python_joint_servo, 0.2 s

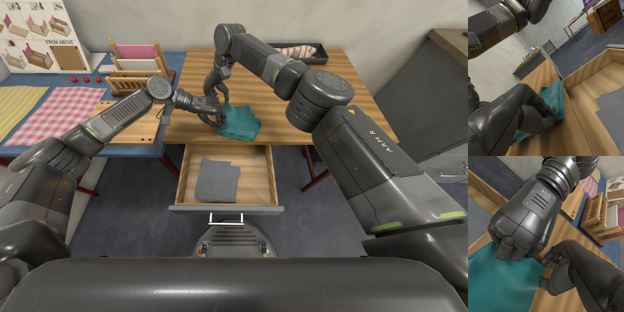R joints 91 -7 -80 33 91 -77 -51, 610 52 849, 3 -31 -95, 5 95 -30, 26, tips 15 26 125, 21 67 126, 4 67 125, -13 67 121, -27 68 109. L joints 66 39 -64 88 112 -56 -58, 506 56 833, 2 -35 -94, -3 93 -35, 0, tips 14 -34 125, 22 -48 125, 4 -50 126, -13 -47 121, -28 -48 109. Torso joints 220. Base. Head 0 54. Camera 121 2 1288, 49 0 -87, 0 -100 0
right.servo_j([1.588, -0.116, -1.400, 0.576, 1.597, -1.336, -0.884])
right.gripper.move(0.026)
right.move_thumb(0.015, 0.026, 0.125)
right.move_index(0.021, 0.067, 0.126)
right.move_middle(0.004, 0.067, 0.125)
right.move_ring(-0.013, 0.067, 0.121)
right.move_little(-0.027, 0.068, 0.109)
left.servo_j([1.150, 0.674, -1.121, 1.533, 1.952, -0.974, -1.017])
left.gripper.move(0.000)
left.move_thumb(0.014, -0.034, 0.125)
left.move_index(0.022, -0.048, 0.125)
left.move_middle(0.004, -0.050, 0.126)
left.move_ring(-0.013, -0.047, 0.121)
left.move_little(-0.028, -0.048, 0.109)
torso.move(0.220)
base.move(0.000, 0.000, 0.000)
head.move(0.000, 0.949)

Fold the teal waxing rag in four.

right.servo_j([1.582, 0.013, -1.343, 0.735, 1.630, -1.336, -0.875])
right.gripper.move(0.027)
right.move_index(0.021, 0.067, 0.125)
right.move_middle(0.004, 0.067, 0.126)
right.move_ring(-0.013, 0.068, 0.121)
right.move_little(-0.027, 0.070, 0.109)
left.servo_j([1.150, 0.673, -1.121, 1.533, 1.952, -0.974, -1.016])
left.move_thumb(0.016, -0.053, 0.119)
left.move_index(0.020, -0.040, 0.122)
left.move_middle(0.004, -0.045, 0.124)
left.move_ring(-0.012, -0.047, 0.121)
left.move_little(-0.028, -0.049, 0.109)
